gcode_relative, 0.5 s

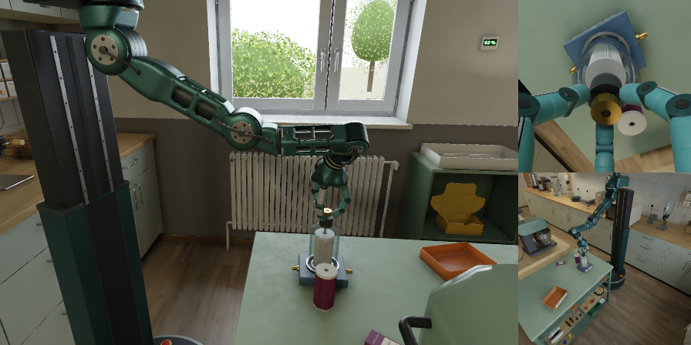R 556 211 218, -1 0 -100, 76 -65 -1, 33, tips 0 -25 152, 22 13 153, -22 13 153. Base. Camera 680 -601 640, -35 87 -35, 93 38 0

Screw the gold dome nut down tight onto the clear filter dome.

G91 G1 X0.5 Y0.1 Z0.2 A0.0 B0.0 C0.0 S8.3
M100 (thumb) 0.0 13.1 -4.9
M100 (index) -18.2 -11.2 -7.6
M100 (middle) 18.3 -10.3 -7.7
